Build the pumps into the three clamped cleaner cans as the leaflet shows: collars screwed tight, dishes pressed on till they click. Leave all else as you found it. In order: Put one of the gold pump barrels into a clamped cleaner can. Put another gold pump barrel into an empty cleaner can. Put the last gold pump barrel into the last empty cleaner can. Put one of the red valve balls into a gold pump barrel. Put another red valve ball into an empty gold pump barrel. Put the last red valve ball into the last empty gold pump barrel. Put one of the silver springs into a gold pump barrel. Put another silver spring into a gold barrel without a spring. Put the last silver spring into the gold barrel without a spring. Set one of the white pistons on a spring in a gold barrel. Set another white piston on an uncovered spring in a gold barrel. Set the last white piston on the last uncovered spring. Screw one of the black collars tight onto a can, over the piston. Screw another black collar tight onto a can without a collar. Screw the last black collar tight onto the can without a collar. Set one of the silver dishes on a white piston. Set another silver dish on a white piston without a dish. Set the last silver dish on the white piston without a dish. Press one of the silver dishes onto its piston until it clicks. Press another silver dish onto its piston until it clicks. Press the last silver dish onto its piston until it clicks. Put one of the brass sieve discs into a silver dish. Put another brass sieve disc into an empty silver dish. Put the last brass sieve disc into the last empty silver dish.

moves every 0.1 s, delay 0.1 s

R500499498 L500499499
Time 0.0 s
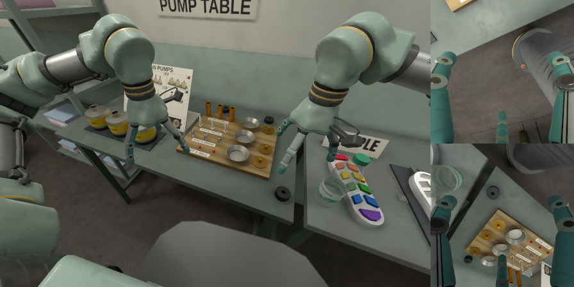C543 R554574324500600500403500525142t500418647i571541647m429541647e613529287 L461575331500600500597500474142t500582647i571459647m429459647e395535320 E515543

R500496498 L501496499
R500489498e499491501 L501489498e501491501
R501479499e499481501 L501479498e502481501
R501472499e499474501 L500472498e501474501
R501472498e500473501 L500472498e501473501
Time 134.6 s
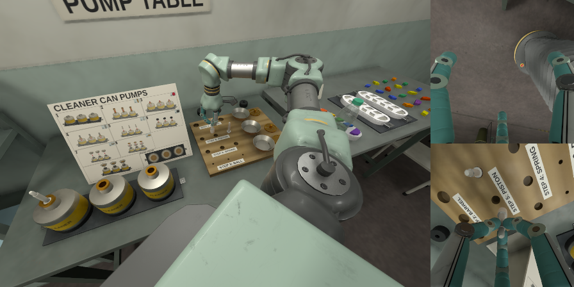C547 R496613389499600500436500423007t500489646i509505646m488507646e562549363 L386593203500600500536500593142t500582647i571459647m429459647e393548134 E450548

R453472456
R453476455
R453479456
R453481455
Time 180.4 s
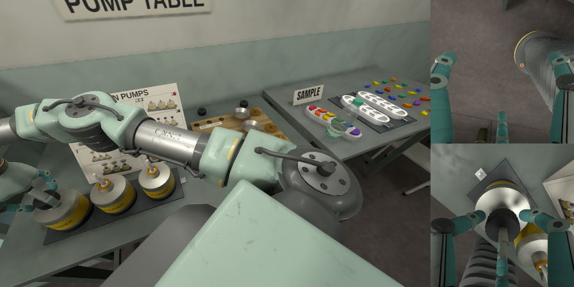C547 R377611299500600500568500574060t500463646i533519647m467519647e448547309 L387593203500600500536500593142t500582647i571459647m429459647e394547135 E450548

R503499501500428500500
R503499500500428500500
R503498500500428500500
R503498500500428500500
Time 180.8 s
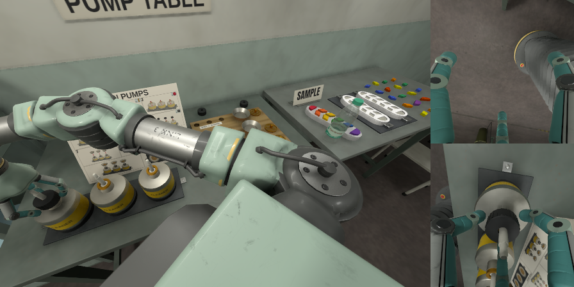C547 R377611299500600500492500600060t500463646i533519647m467519647e448545310 L387593203500600500536500593142t500582647i571459647m429459647e394547135 E450548

R503498500500431500500
R503499500500450500500
hold
hold
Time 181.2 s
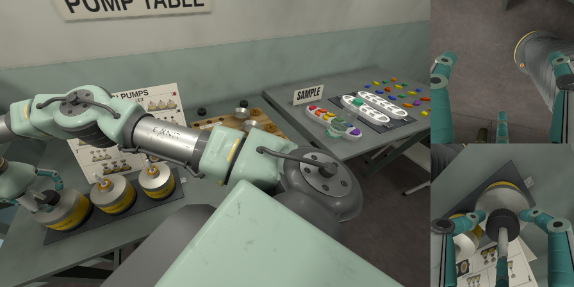C547 R378611299500600500425500566060t500463646i533519647m467519647e448544309 L387593203500600500536500593142t500582647i571459647m429459647e394547135 E450548

hold
hold
hold
R503498500500502500500t500504501i496498500m504497500
R502498500500504500500
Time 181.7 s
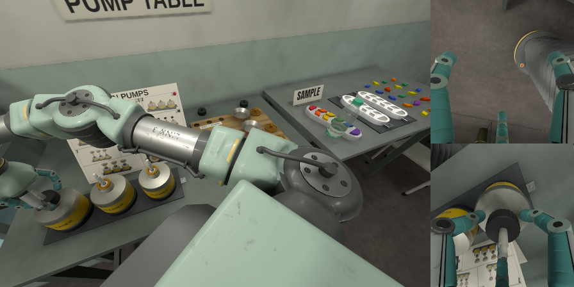C547 R378611299500600500420500560059t500463646i533519647m467519647e448544309 L387593203500600500536500593142t500582647i571459647m429459647e394547135 E450548

R502499500500507500500t500504500i496498500m504498500
R503499500500511500500t500505500i496498500m504498500
R503499500500521500500t500506500i496498500m504498500
R503499500500533501500i496498500m500499500
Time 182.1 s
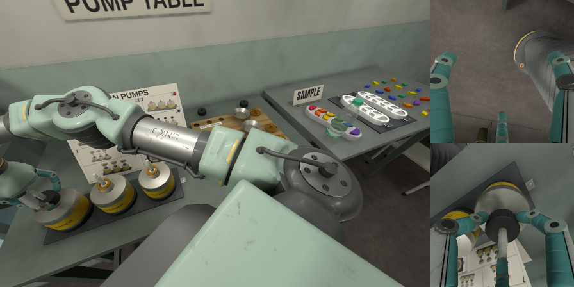C547 R377611299500600500425500566050t500468647i529517647m472517647e447544309 L387593203500600500536500593142t500582647i571459647m429459647e394547135 E450548

R503499500500548501500t500506498i491495497m509494497e498507499
R503499500500560500500t500520491i474486487m526484487
R503499500500568500500t500532483i461478474m539476474
R503498500500571500500t500534481i458477470m541475470
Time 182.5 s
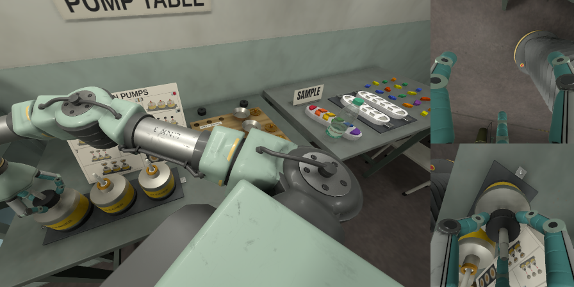C547 R377611299500600500471500596045t500470646i528515646m474516646e448545310 L387592203500600500536500593142t500582647i571459647m429459647e394547135 E450548

R503498500500572500500
R503498500500572500500
R503498501500572500500
R503498501500572500500
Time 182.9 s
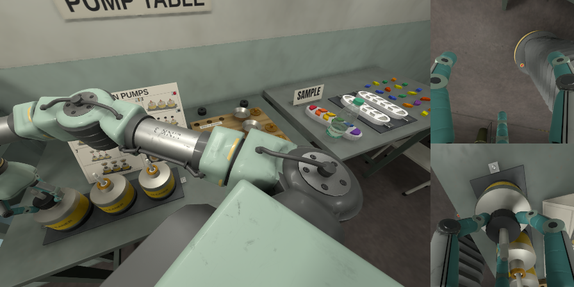C547 R378611298500600500550500587044t500471646i527515646m474515646e448546310 L387592203500600500536500593142t500582647i571459647m429459647e394547135 E450548

R503498501500573500500
R504498500500573500500e498508497
R504498500500573500500
R504498500500572500500
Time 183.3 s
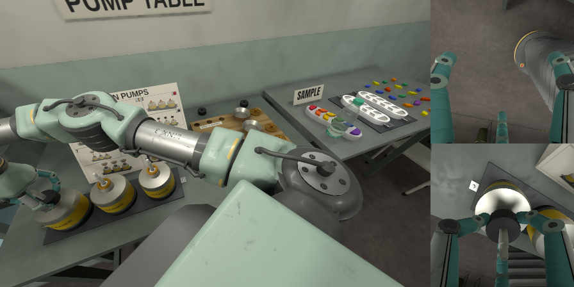C547 R377611299500600500597500522044t500471646i527515646m474515646e448547310 L387593203500600500536500593142t500582647i571459647m429459647e394547135 E450548

R504498500500572500500
R504498500500572500500
R504498499500573500500
R504498499500573500500
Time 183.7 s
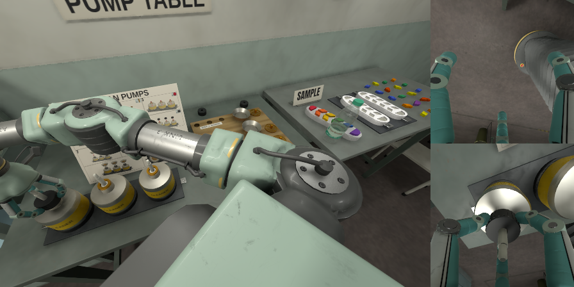C547 R377612299500600500583500444044t500471646i527515646m474515646e448550310 L387593203500600500536500593142t500582647i571459647m429459647e394547134 E450548

R504498499500572500500
R504498499500572500500
R504498499500572500500
R504498499500572500500i459478471m541478471e498509494
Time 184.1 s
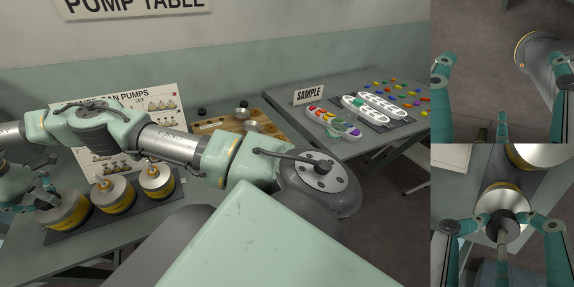C547 R377612299500600500515500401044t500471646i527515646m474515646e448551310 L387593203500600500536500593142t500582647i571459647m429459647e394547134 E450548

R504498498500572500500
R503498498500572500500
R503498498500572500500
R503498498500573500500
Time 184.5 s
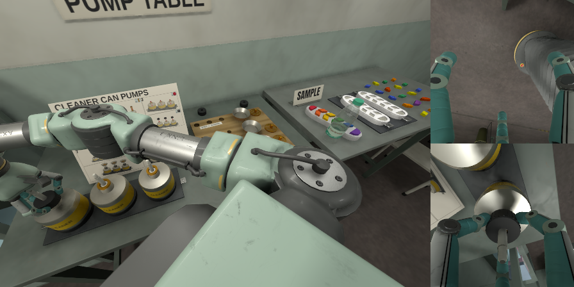C547 R378612299500600500437500422044t500471646i527515646m474516646e448553310 L387593203500600500536500593142t500582647i571459647m429459647e394547134 E450548

R503498498500572500500
R503498498500569500500
R502498499500549500500
R502498499500527500500
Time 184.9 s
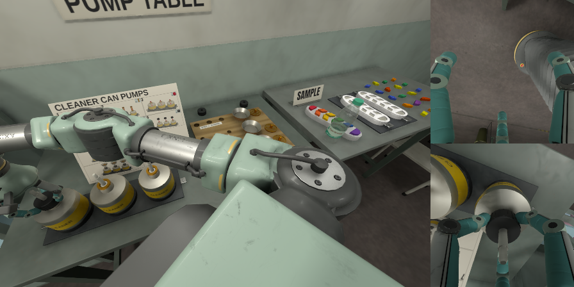C547 R378612299500600500400500491044t500471646i527516646m474516646e448555310 L387593203500600500536500593142t500582647i571459647m429459647e394547134 E450548

hold
hold
hold
hold
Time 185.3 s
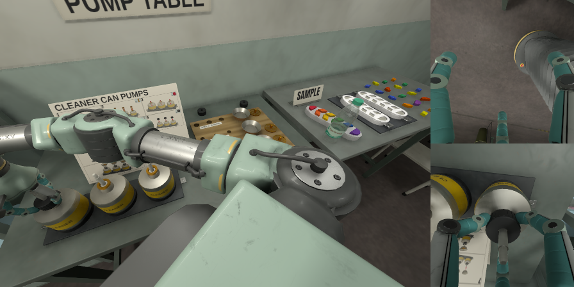C547 R377612299500600500400500506044t500471646i527515646m474516646e447556309 L387593203500600500536500593142t500582647i571459647m429459647e394547135 E450548

R502497499500498501500t500518493i476488489m523487489
R502497499500496501500t500501500i499500500m501500500
R502498499499492500500t500499500i501501500m499501500
R502498500499488500500t500498500i503501500m499502500
R502498500500478500500t500497500i503501500m499502500
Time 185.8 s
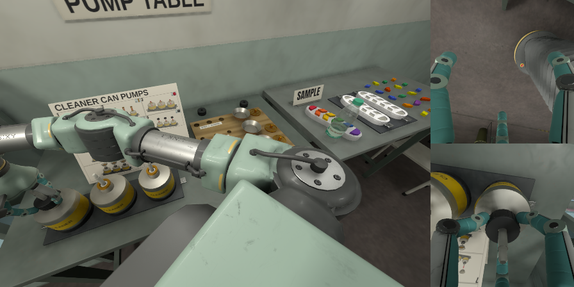C547 R377612298500600500400500501049t500469646i528517646m471517647e448556310 L387593203500600500536500593142t500582647i571459647m429459647e394547135 E450548

R503498500500467500500t500494500i505502500m496503500
R503498500500452500500t500493500
R503499500500440500500t500495500m496501500
R503499500500432500500t500498500
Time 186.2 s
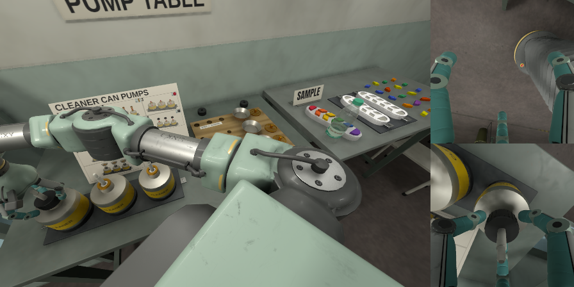C547 R378612299500600500408500462059t500462646i532519646m468519647e448554310 L387593203500600500536500593142t500582647i571459647m429459647e394547135 E450548

R503499500500429501500
R503498500500428501500
R503498500500428500500e499499495
R502498500500428500500
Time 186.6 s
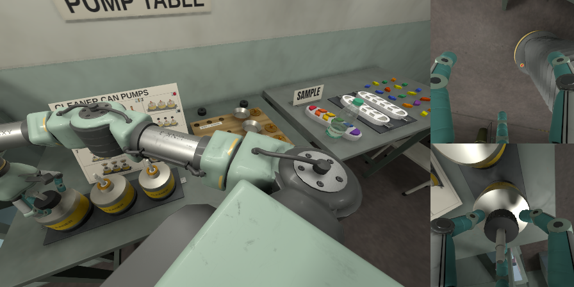C547 R378612298500600500463500407061t500461646i533519646m467519647e448552311 L387593203500600500536500593142t500582647i571459647m429459647e394547135 E450548

R502499500500428500500
R503499500500428500500
R503499500500428500500
R503498500500428500500
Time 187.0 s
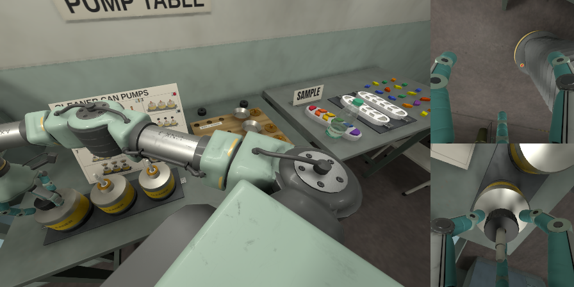C547 R378612298500600500543500410061t500461646i533519646m467519647e448552310 L387593203500600500536500593142t500582647i571459647m429459647e394547135 E450548

R503498500500428500500
R502498500500428501500
R502499500500428501500
R502498500500428501500
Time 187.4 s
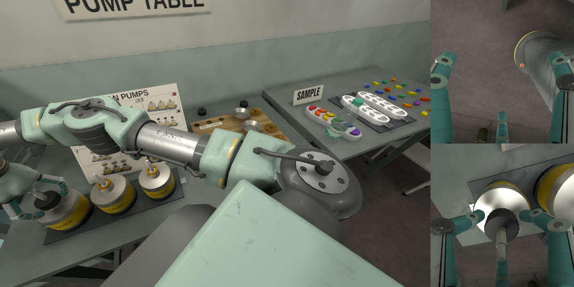C547 R377612299500600500596500471061t500461646i533519646m467519647e448549310 L387593203500600500536500593142t500582647i571459647m429459647e394547135 E450548

R503499500500427500500
R503498500500427500500
R503499500500428500500
R503498500500428500500
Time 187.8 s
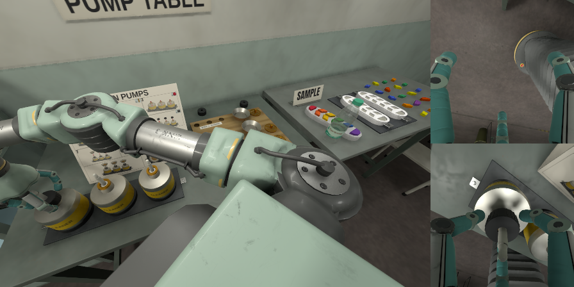C547 R377612299500600500586500551061t500461646i533519646m467519647e448548310 L387593203500600500536500593142t500582647i571459647m429459647e394547135 E450548

R503498500500428500500
R503498500500428500500
R503499500500428500500
R503499500500428500500
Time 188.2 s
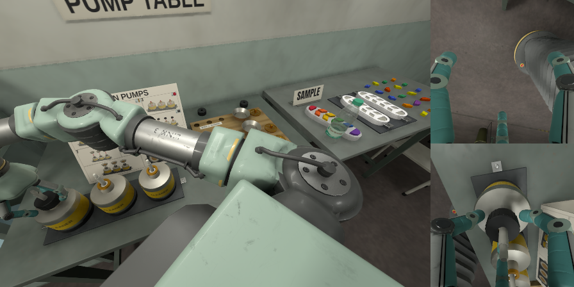C547 R377612299500600500522500598061t500461646i533519646m467519647e448546310 L387593203500600500536500593142t500582647i571459647m429459647e394547135 E450548

R503499499500427500500
R502498500500427500500
R502498500500431500500
R502498500500451500500
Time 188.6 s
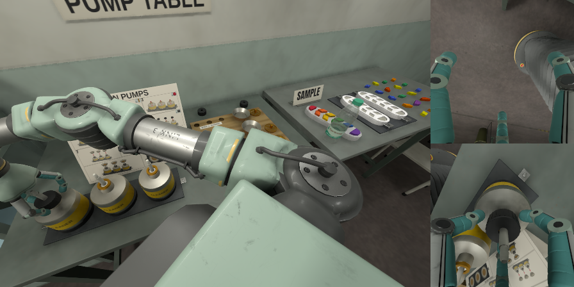C547 R377612299500600500442500582061t500461646i533519646m467519647e448545309 L387593203500600500536500593142t500582647i571459647m429459647e394547135 E450548

hold
R503499500
hold
R503499500500499500500
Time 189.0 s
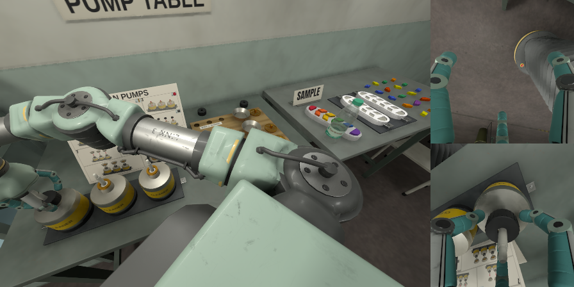C547 R377612299500600500419500559061t500461646i533519646m467519647e447545309 L387593203500600500536500593142t500582647i571459647m429459647e394547135 E450548

hold
hold
hold
R503499500500502500500t500504500i496498500m504498500
R503499500500505500500
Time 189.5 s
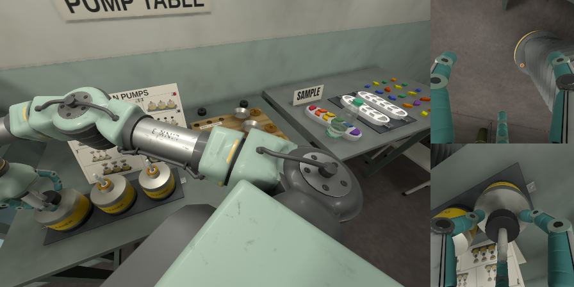C547 R377612299500600500419500558061t500461646i533519646m467519647e447545309 L387593203500600500536500593142t500582647i571459647m429459647e394547135 E450548

R503498500500508500500t500504500m504498500
R503498500500512501500t500504500i496498500m504498500e500506500
R503498500500521501500t500504500i497498500m504498500
R503499500500532500500t500504500i497498500m504497500
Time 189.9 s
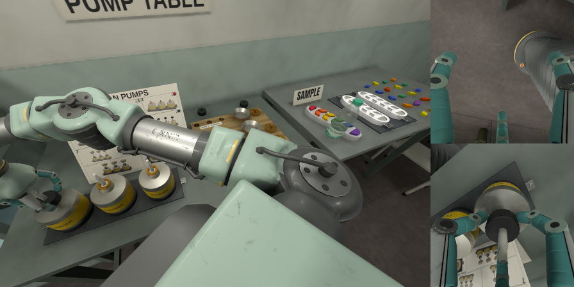C547 R377612299500600500425500566050t500467646i528517646m471517647e447545309 L387593203500600500536500593142t500582647i571459647m429459647e394547135 E450548

R503499500500547500500t500504500i501500500m500499500
R503499500500560500500t500499500i499500500m501499500
R503499500500568501500t500513496i483491494m517490493
R503499500500571501500t500526488i467482482m533481481
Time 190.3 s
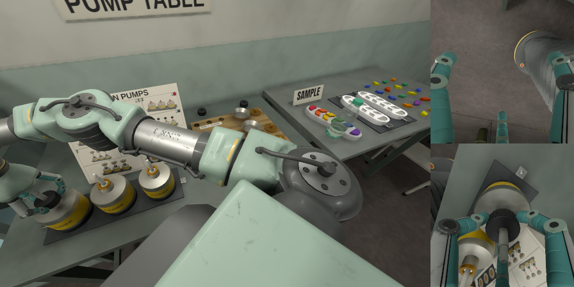C547 R377612299500600500470500595048t500468647i529516647m472517647e447546309 L387593203500600500536500593142t500582647i571459647m429459647e394547135 E450548

R503499500500572500500t500535481i457477470m542475469
R503499500500573500500
R503498500500573500500m540476471
R503498500500573501500
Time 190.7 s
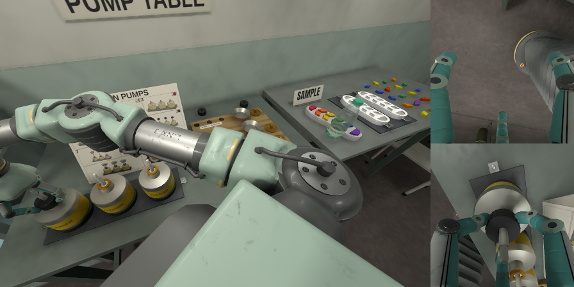C547 R378612299500600500549500587043t500471645i527515646m475515646e448547309 L387593203500600500536500593142t500582647i571459647m429459647e394547135 E450548

R503498500500572501500
R503498500500572500500
R504498500499572500500e498509495 Le499500500
R504498500500573500500
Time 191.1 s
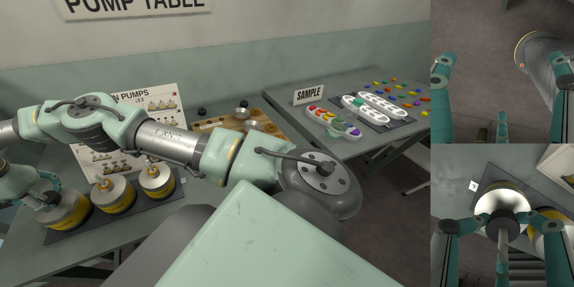C547 R377612299500600500597500523043t500471645i526515646m475515646e448548310 L387593203500600500536500593142t500582647i571459647m429459647e394547135 E450548

R504498500500573500500
R504498500500573500500
R504498500500573500500
R504498499500572500500
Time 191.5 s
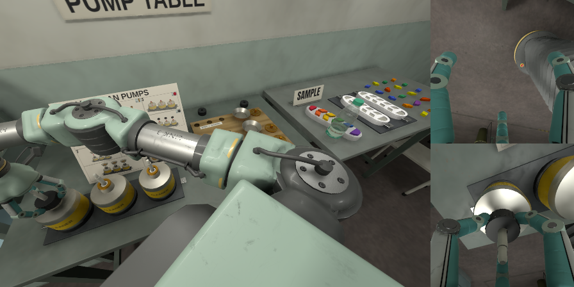C547 R378613299500600500583500444043t500471645i526515646m474515646e448550310 L387593203500600500536500593142t500582647i571459647m429459647e394547135 E450548

R504498499500572500500
R504498499500572500500
R504498499500573500500
R504498499500573500500
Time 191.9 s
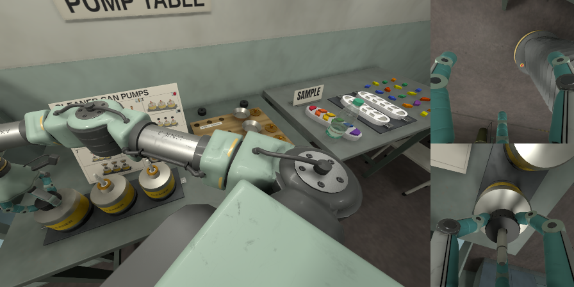C547 R378613299500600500515500401043t500471645i526515646m474515646e448551310 L387593203500600500536500593142t500582647i571459647m429459647e394547134 E450548

R503498499500573500500
R503498499500572500500e498510493
R503498499500572500500
R503498499500572500500
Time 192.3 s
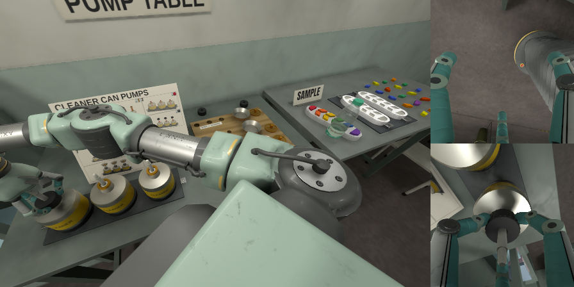C547 R377613299500600500437500422043t500471645i526515646m474515646e448553310 L387593203500600500536500593142t500582647i571459647m429459647e394547134 E450548

R503498499500573500500
R503498499500569500500
R503498499500550500500
hold
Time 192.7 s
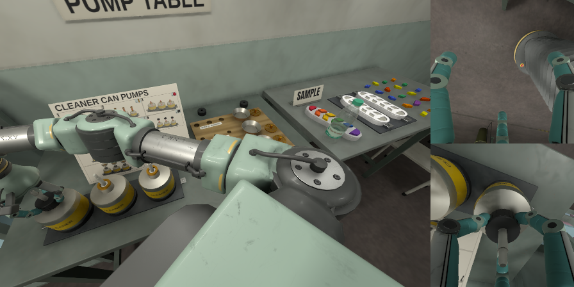C547 R378613299500600500400500491043t500471645i526515646m474515646e448556310 L387593203500600500536500593142t500582647i571459647m429459647e394547134 E450548

hold
hold
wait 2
R503498499500498500500t500518493i477486489m524487489
R503498499500496500500t500499500i499500500m501500500
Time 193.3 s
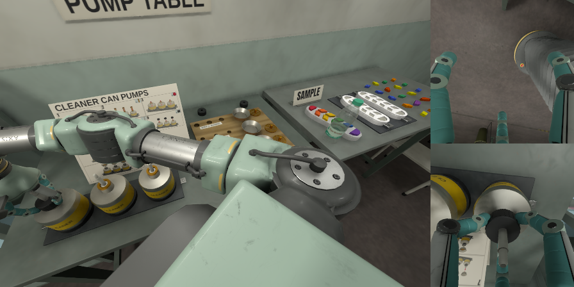C547 R378613299500600500400500506043t500471645i526515646m474515646e448557310 L387593203500600500536500593142t500582647i571459647m429459647e394547134 E450548

R503498499500493500500t500498500i501501500m499501500
R503498500500489500500t500497500i503501500m499501500
R502499500500479500500t500497500i503501500m499502500
R502499500500468500500t500495500i505502500m496503500
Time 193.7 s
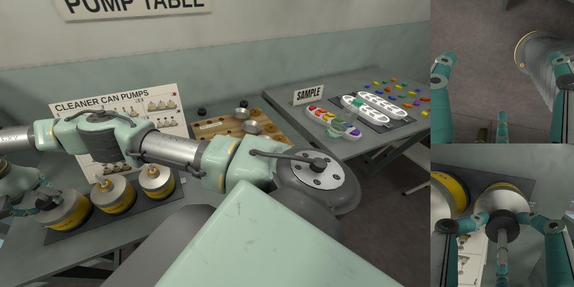C547 R378613298500600500400500499049t500468646i527517646m471516647e448556310 L387593203500600500536500593142t500582647i571459647m429459647e394547134 E450548

R502498500500453500500t500495500i505502500m495504499
R503498500500441500500t500496501m496502500
R503498500500434500500
R503499501500431500500
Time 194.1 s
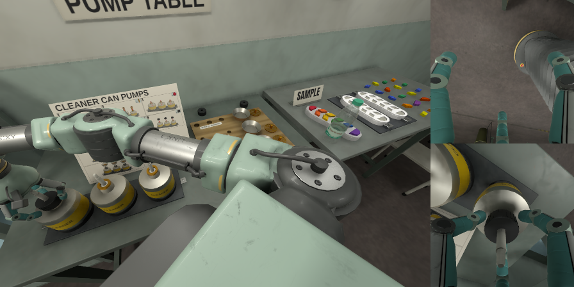C547 R377613298500600500411500455059t500463646i532519646m467519646e448555310 L387593203500600500536500593142t500582647i571459647m429459647e394547135 E450548

R503499500500430500500
R503498500500430500500m501500500
R502498500500430501500
R502498500500430500500
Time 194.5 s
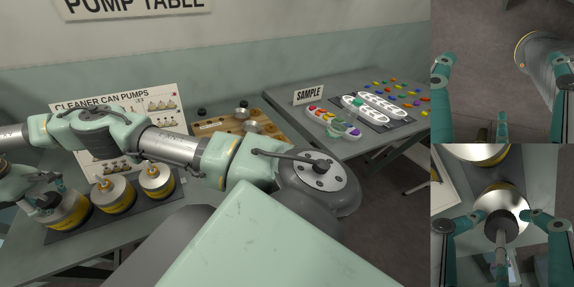C547 R378613299500600500470500405061t500462647i533519646m466519647e448553310 L387593203500600500536500593142t500582647i571459647m429459647e394547135 E450548

R502499500500430500500
R503498500500430500500
R503498500500430500500
R503498500500430500500
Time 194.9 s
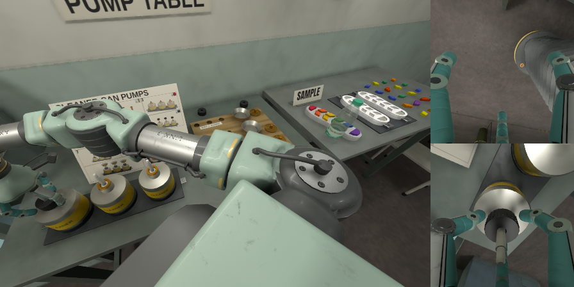C547 R377613299500600500548500412060t500462647i533519646m467519647e448551310 L387593203500600500536500593142t500582647i571459647m429459647e394547135 E450548

R503499500500430500500e498501496
R503499500500430500500
R503499500499430500500
R503498500500430500500
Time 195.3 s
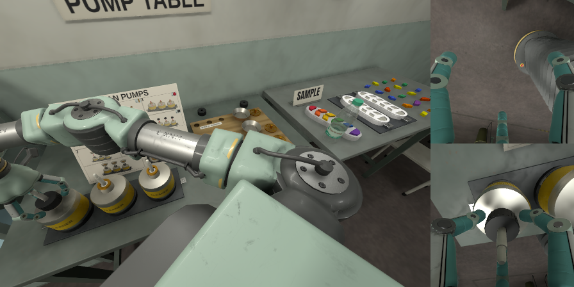C547 R377613299500600500596500473060t500462647i533519646m467519647e448550310 L387593203500600500536500593142t500582647i571459647m429459647e394547135 E450548

R502498500500429500500
R502498500500433501500
R503499500500452500500
R503499500500474500500
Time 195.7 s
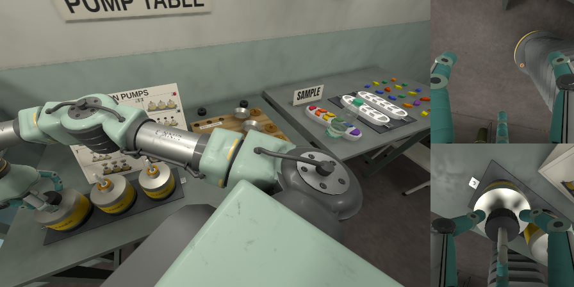C547 R377613299500600500587500550060t500462647i533519646m467519647e448548310 L387593203500600500536500593142t500582647i571459647m429459647e394547135 E450548

hold
hold
hold
hold
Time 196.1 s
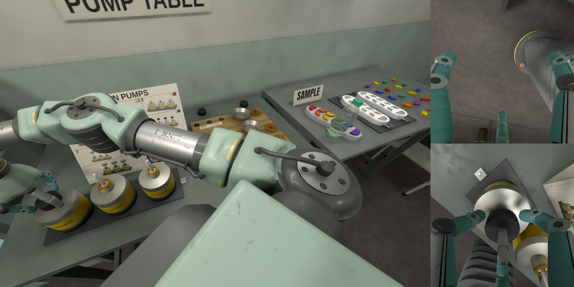C547 R377613299500600500573500568060t500462647i533519646m467519647e448548310 L387593203500600500536500593142t500582647i571459647m429459647e394547135 E450548

Rt500505500i496498500m504497500
R503498500499502500500
R503498500499505500500t500505500m504497500
R503498500500508500500t500506500i496498500m504497500
R503499500500511500500t500505500i496498500m504498500
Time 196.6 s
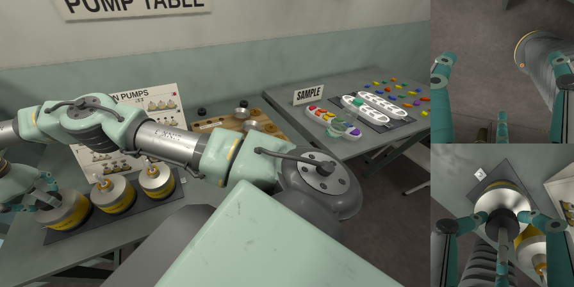C547 R377613299500600500575500566051t500467647i530517646m471517647e448548310 L387593203500600500536500593142t500582647i571459647m429459647e394547135 E450548

R503499500500516501500t500501500i496498500m504498500
R503499500500527501500i501500500m505498500
R503499500500538500500t500505499i496498499m503498499
R503499500500552500500t500506498m503497498
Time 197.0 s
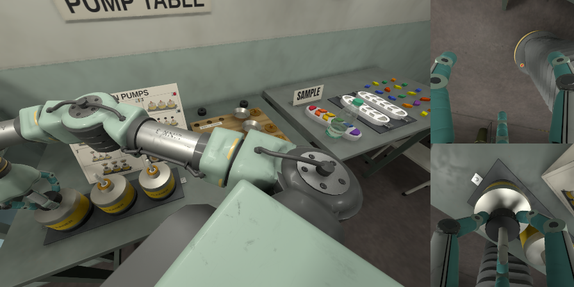C547 R378613299500600500587500548048t500468647i529516647m474516647e448548310 L387593203500600500536500593142t500582647i571459647m429459647e394547135 E450548

R502499500500562500500i495498498
R503499500500569500500i495499499m502496499
R503499500500572500500
R503499500500572500500i496498499e498508496
